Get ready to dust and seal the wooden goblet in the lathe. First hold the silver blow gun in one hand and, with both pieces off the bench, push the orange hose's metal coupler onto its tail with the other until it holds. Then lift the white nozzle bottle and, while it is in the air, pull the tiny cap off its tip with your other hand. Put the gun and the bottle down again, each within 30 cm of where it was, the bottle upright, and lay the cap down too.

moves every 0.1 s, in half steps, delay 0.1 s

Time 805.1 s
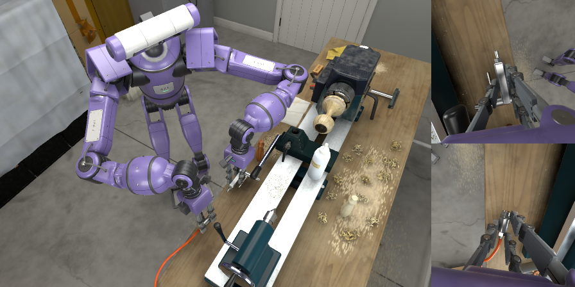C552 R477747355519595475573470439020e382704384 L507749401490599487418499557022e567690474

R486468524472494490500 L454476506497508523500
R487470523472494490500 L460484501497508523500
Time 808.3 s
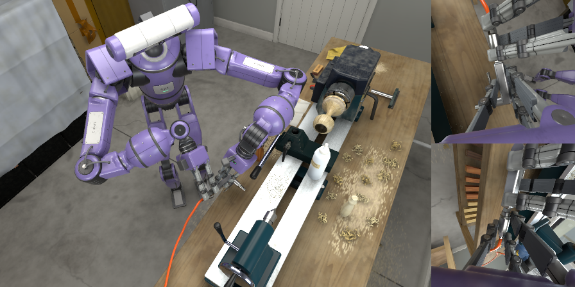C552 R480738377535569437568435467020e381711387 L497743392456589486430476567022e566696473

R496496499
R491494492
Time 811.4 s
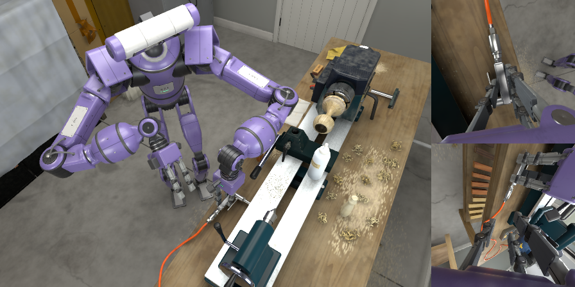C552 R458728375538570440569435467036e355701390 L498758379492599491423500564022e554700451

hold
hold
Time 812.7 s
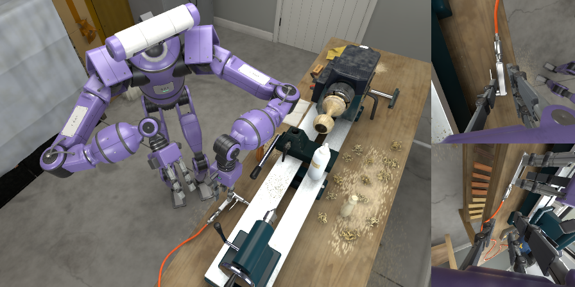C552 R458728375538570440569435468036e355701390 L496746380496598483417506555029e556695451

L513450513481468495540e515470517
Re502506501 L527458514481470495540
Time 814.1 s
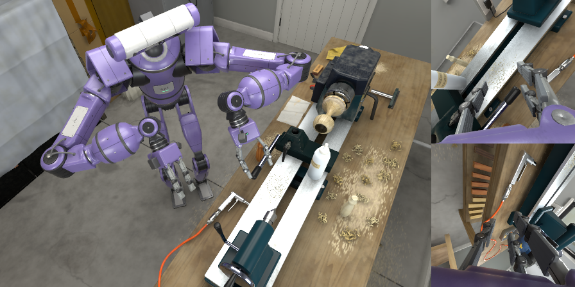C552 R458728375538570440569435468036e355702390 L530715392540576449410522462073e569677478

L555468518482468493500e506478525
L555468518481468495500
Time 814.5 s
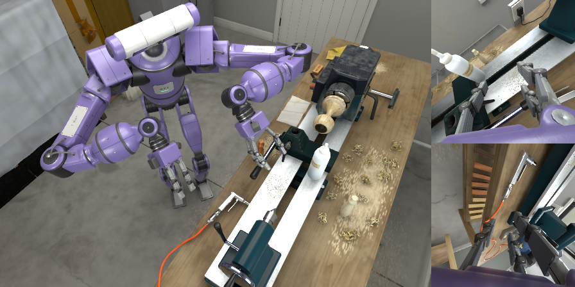C552 R458728375538570440569435467036e355702390 L542708396555567450423518439073e570672484

L553466517483468496500
L553468517481468495500
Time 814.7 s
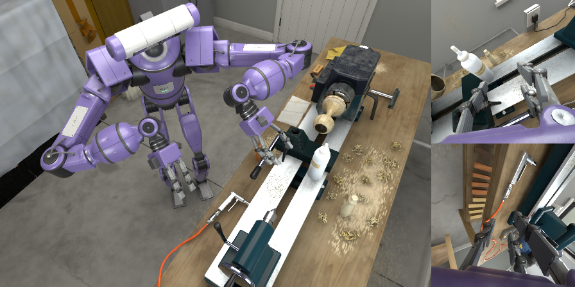C552 R458728375538570440569435467036e355702390 L547705397561564452429515431073e570671485

L554470516482468493500
L555480511482470493500
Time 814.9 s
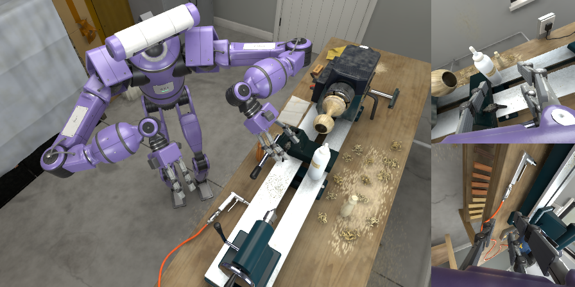C552 R458728375538570440569435468036e355702390 L554701399569558457441510420073e570670487

L553490504483470496500
L541502497485476496500
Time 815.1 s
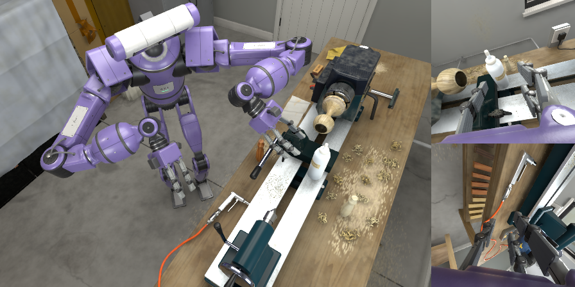C552 R458728375538570440569435468036e355702390 L559699400573555460448506415073e570670487

L526510493490482497500
L512508494
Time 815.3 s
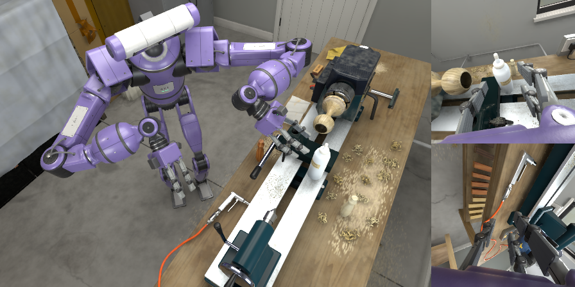C552 R458728375538570440569435467036e355702390 L564699400578551465459501409073e570673486

L504502498498498499500
hold
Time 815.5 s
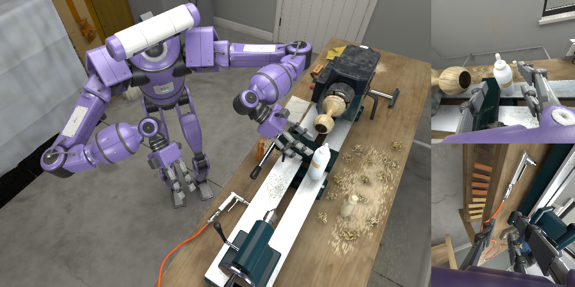C552 R458728375538570440569435467036e355702390 L566700399579551466461500408073e570673485

hold
hold
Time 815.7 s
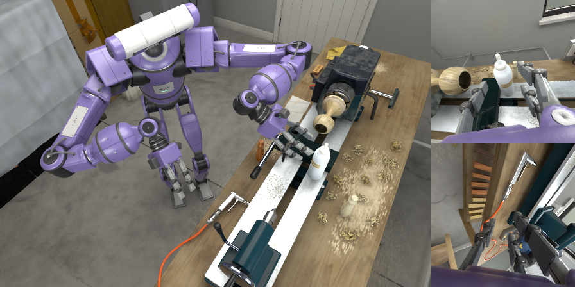C552 R458728375538570440569435468036e355702390 L566700399580550466461500408073e570673485

L505508497
L514518496
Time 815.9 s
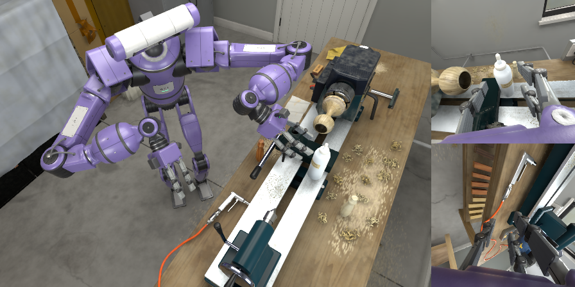C552 R458728375538570440569435467036e355702390 L566700399580550466461500408073e570673485

L526534490
L538544485
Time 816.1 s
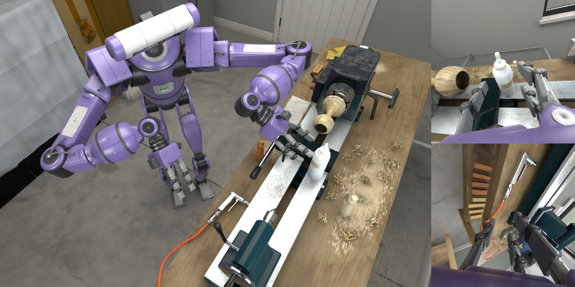C552 R458728375538570440569435468036e355702390 L568703399580550466461500408073e570674486

L544544481
L542534483
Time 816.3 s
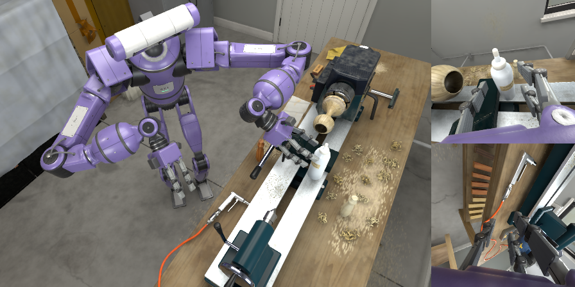C552 R458728375538570440569435467036e355702390 L574709396580550466461500408073e571676487

L531522487
L522514492
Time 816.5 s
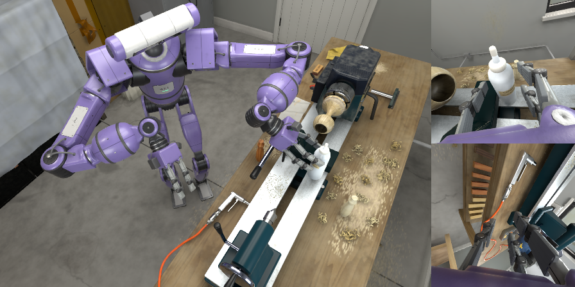C552 R458728375538570440569435467036e355702390 L577711395580550466461500408073e571676488

hold
hold
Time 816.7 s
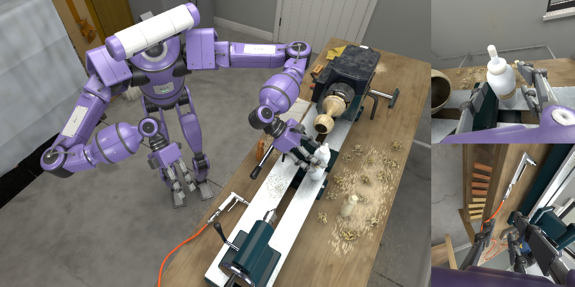C552 R458728375538570440569435467036e355702390 L579713394580550466461500408073e571676488

hold
L500500500501500498474
hold
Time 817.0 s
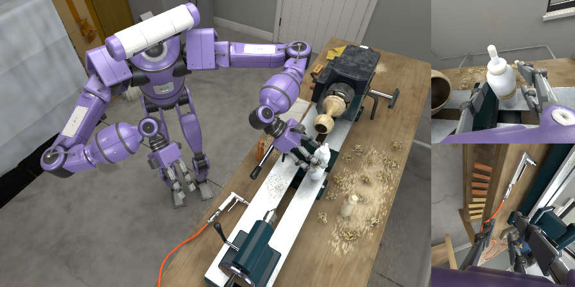C552 R458728375538570440569435467036e355702390 L579712394580550466461500408073e571676488

hold
hold
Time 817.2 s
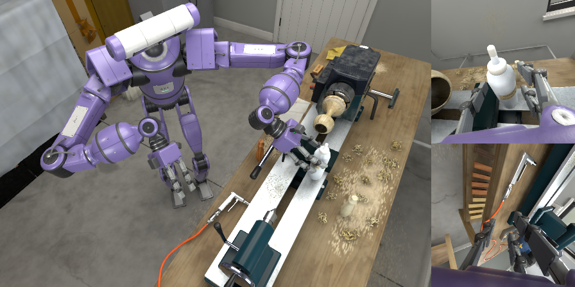C552 R458728375538570440569435467036e355702390 L579713394580550466461501408062e571676488

hold
hold
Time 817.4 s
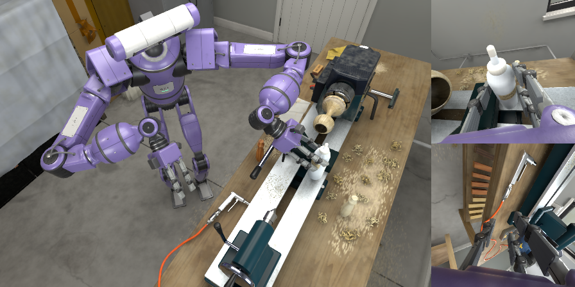C552 R458728375538570440569435467036e355702390 L579713394580550466461501408051e571676488

hold
L500500500499500502495
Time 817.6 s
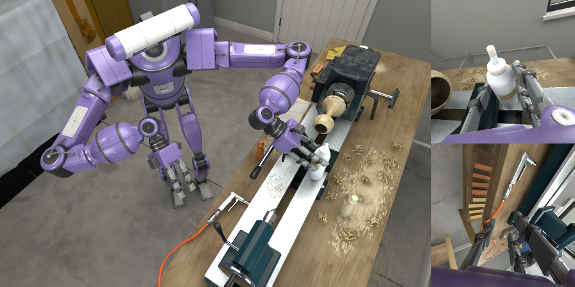C552 R458728375538570440569435467036e355702390 L579713394580550466461501408051e571676488

hold
hold
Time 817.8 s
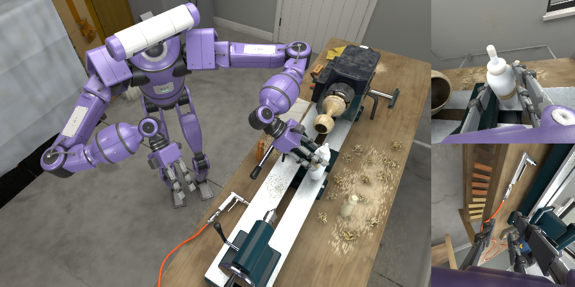C552 R458728375538570440569435468036e355702390 L579712394580550466461500408051e571676488

hold
hold
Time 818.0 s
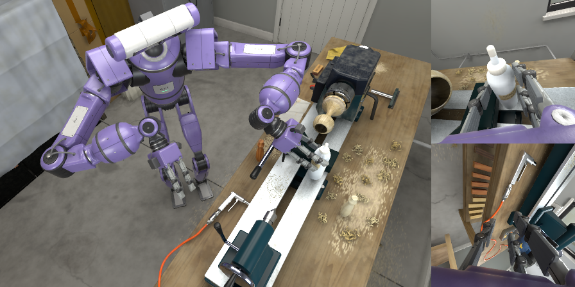C552 R458728375538570440569435468036e355702390 L579712394580550466461500408051e571676488

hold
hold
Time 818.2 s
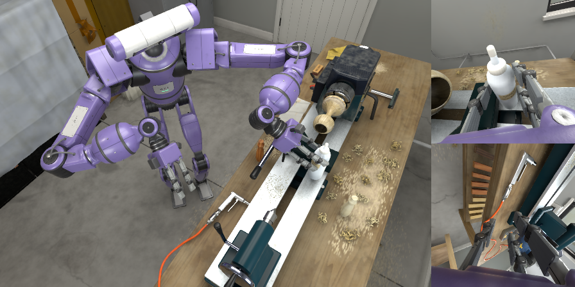C552 R458728375538570440569435467036e355702390 L579712394580550466461500408051e571676488

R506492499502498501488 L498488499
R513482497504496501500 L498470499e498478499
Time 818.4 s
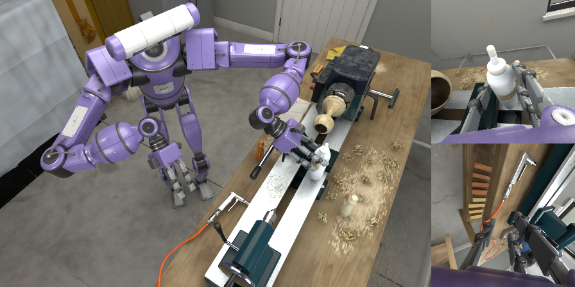C552 R458728375538570440569435467036e355702390 L579712394580550466461500408051e571676488

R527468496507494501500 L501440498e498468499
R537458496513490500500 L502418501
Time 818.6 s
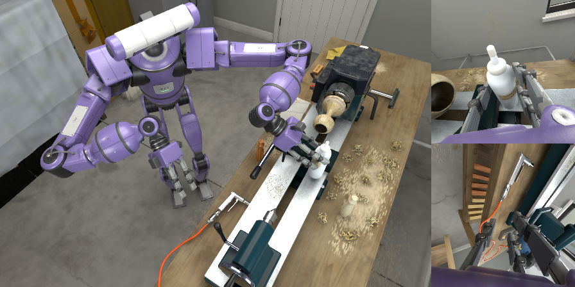C552 R460725374539572442570436468028e356700389 L579708394580550466461500408052e571674488

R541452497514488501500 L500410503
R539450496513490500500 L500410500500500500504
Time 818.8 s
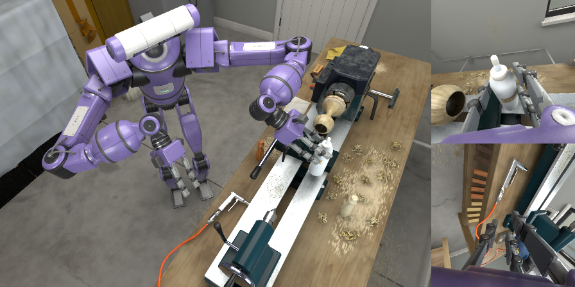C552 R466719374541575449572438467024e362696386 L579695394580550466461500408052e570669489

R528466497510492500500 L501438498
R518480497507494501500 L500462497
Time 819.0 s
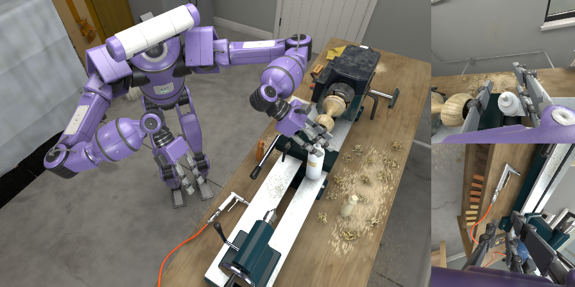C552 R469715373543578453573440467024e365694384 L579688394579551466461500408052e570667488

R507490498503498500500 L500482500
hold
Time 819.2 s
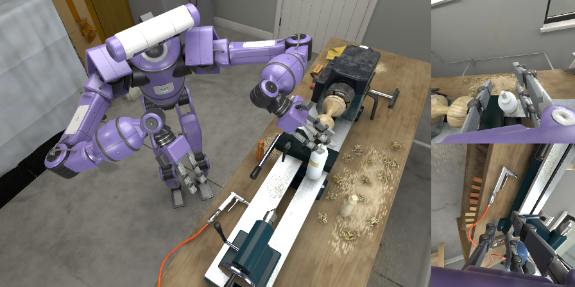C552 R470713373543578455573441467024e366693384 L579685394579550466461500408052e570667488

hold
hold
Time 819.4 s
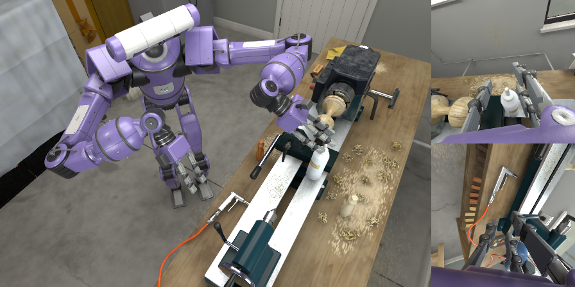C552 R470713373543578455573440467024e366693384 L579685394580550466461500408046e570667488

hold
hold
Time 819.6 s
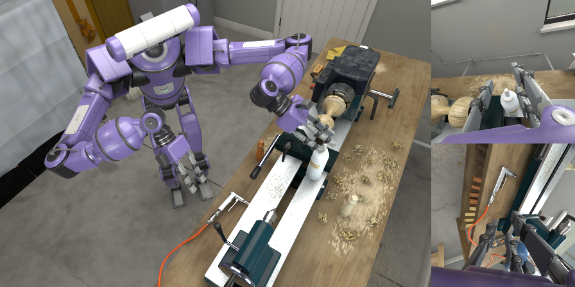C552 R470713373543578455573440467024e366693384 L579685394580550466461500408046e570667488

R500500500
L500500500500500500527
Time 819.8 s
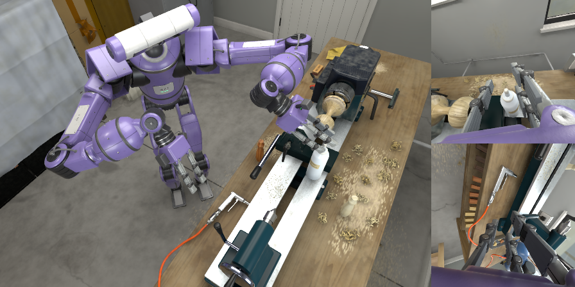C552 R470713373543578455573440467024e366693384 L579685394580550466461500408046e570667488

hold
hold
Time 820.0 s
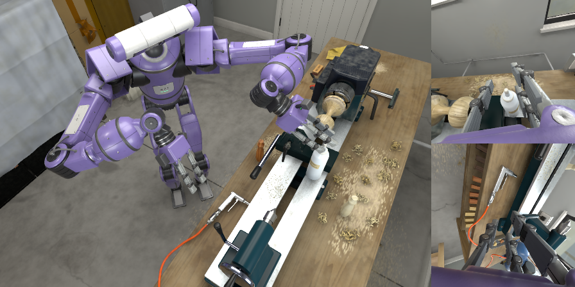C552 R470713373543578455573440467024e366693384 L579685394580550466461500408046e570667488

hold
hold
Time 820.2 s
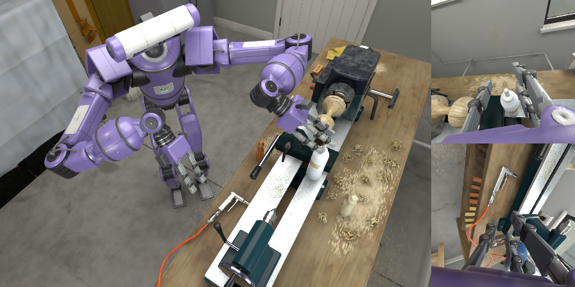C552 R470713373543578455573440467024e366693384 L579685394580550466461500408067e570667488

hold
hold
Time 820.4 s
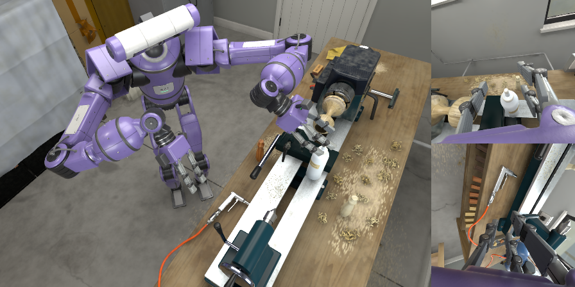C552 R470713373543578455573440467024e366693384 L579685394580550466461500408073e570667488

L500506500
L500514500
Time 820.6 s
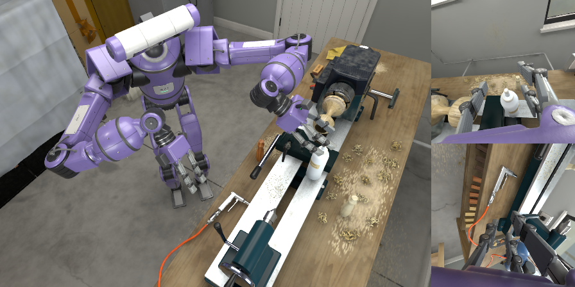C552 R470713373543578455573440467024e366693384 L579686394580550466461500408073e570667488

L498532499
L500548497
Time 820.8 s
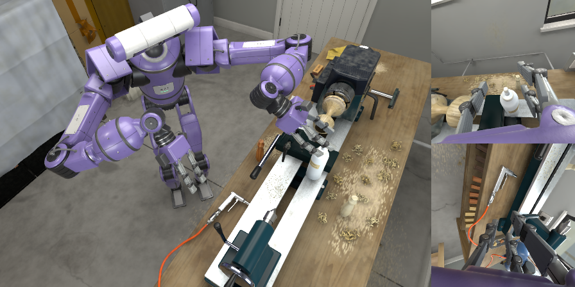C552 R470713373543578455573440467024e366693384 L579689394580550466461500408073e570668488

L500562497
L498570499
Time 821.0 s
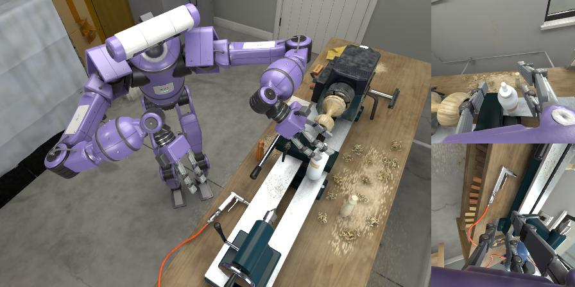C552 R470713373543578455573440467024e366693384 L579696393580550466461500408073e570670488

L500572500
L500566500
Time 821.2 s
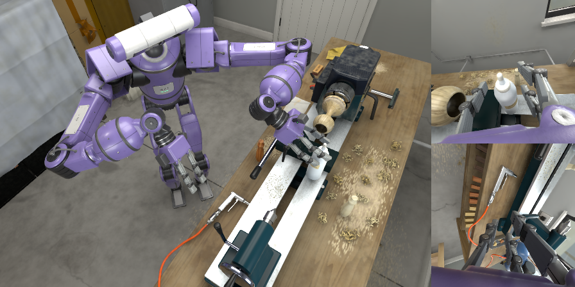C552 R470713373543578455573440467024e366693384 L579704394580550466461500408073e571673488

L500552500
L499534502
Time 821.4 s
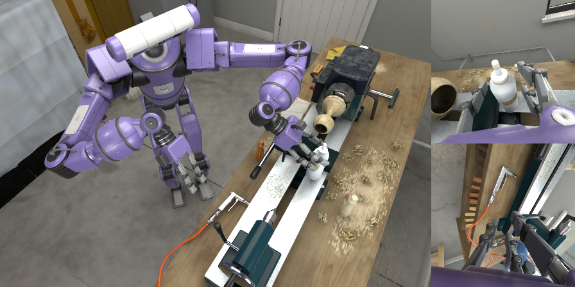C552 R470713373543578455573440467024e366693384 L579709393580550466461500408073e571675488

L499518502
hold
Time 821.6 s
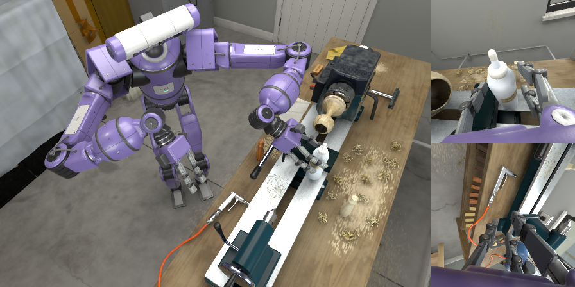C552 R470713373543578455573440467024e366693384 L579712394580550466461500408073e571677488

hold
L501500498500500500472
hold
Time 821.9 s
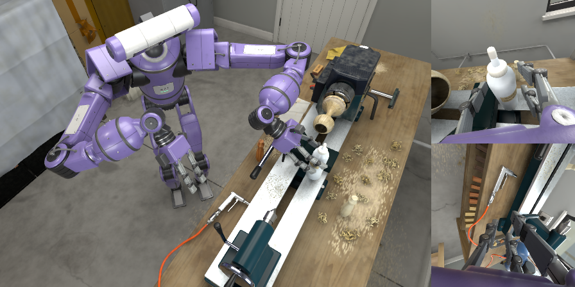C552 R470713373543578455573440467024e366693384 L579713394580550466461500408073e571677488

hold
hold
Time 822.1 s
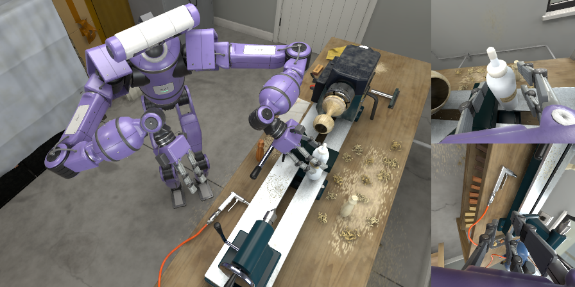C552 R470713373543578455573440467024e366693384 L579713393580550466461500408069e571677488

hold
hold
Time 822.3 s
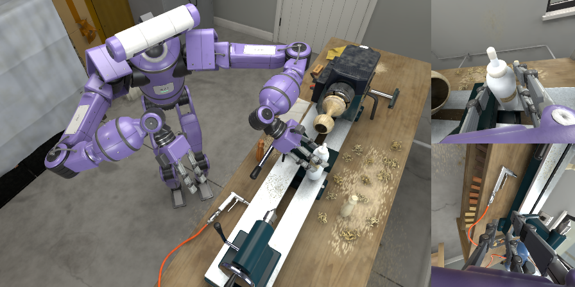C552 R470713373543578455573440467024e366693384 L579713394580550466461500408050e571677488

hold
hold
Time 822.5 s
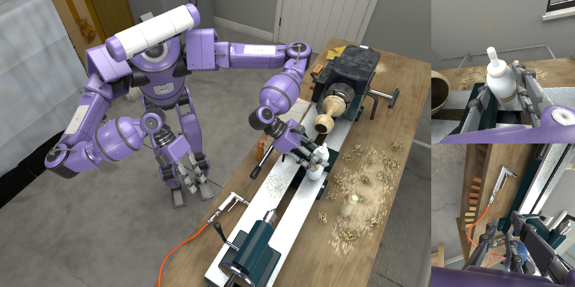C552 R470713373543578455573440467024e366693384 L579713394580550466461500408050e571677488

R506494499503500500500 L500486500
R514486499507502498500 L500468500
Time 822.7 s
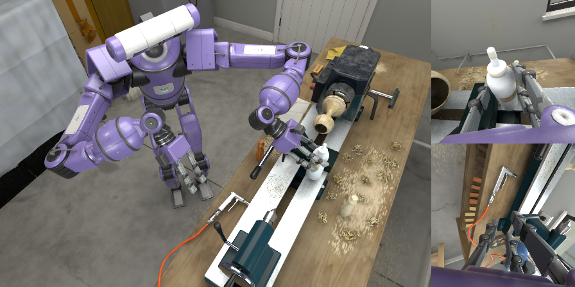C552 R470713373543578455573441467024e366693384 L579712394580550466461500408050e571676488

R527474499513504497500 L500440500
R538464497518506497500 L499420502e500466500
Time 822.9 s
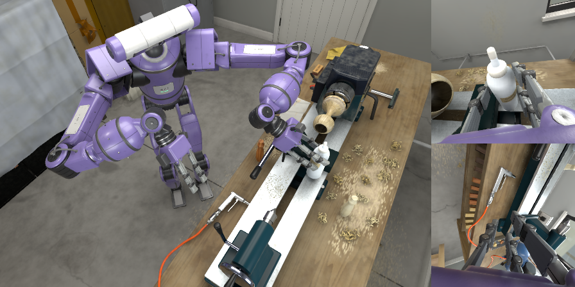C552 R472711373543579457572441464024e370691383 L579708393580550466461500408050e571674488

R542460496521506496500 L500408500
R539462496520506498500 L500414500
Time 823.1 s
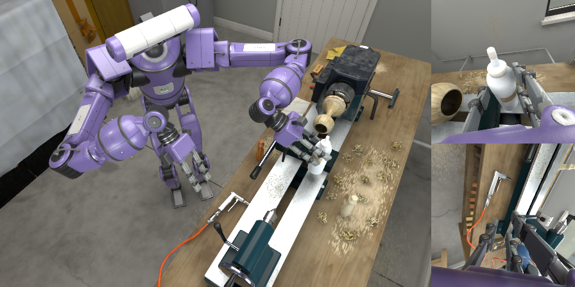C552 R477707372543582463571443457024e375689382 L579698394580550466461500408050e570670488

R530472498514504498500 L500436500
R518482499507504498500 L502460501
